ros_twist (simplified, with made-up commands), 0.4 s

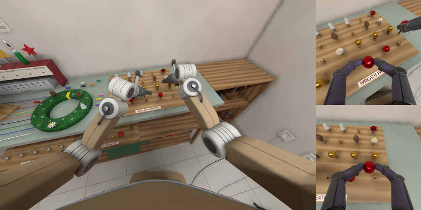R 625 -74 135, 69 14 -71, 20 -98 0, 24, tips 0 -18 145, 0 22 146. L 535 80 133, 69 -17 -70, -24 -97 1, 24, tips 0 20 145, 0 -20 146. Base. Head 0 50. Camera 101 0 541, 64 0 -77, 0 -100 0

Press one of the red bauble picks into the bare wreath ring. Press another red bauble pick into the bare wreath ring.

right_twist: {linear: {x: 0.003, y: 0.006, z: 0.001}, angular: {x: 0.01, y: 0.00, z: 0.01}}
right_gripper: {position: 0.009}
right_thumb: {thumb_x: 0.000, thumb_y: 0.000, thumb_z: 0.000}
right_index: {index_x: 0.000, index_y: 0.000, index_z: 0.000}
left_twist: {linear: {x: -0.007, y: 0.001, z: 0.002}, angular: {x: 0.00, y: 0.00, z: 0.00}}
left_gripper: {position: 0.009}
left_thumb: {thumb_x: 0.000, thumb_y: 0.000, thumb_z: 0.000}
left_index: {index_x: 0.000, index_y: 0.000, index_z: 0.000}
cmd_vel: {linear: {x: 0.000, y: 0.000}, angular: {z: 0.000}}
head: {pan: 0.00, tilt: 0.00}
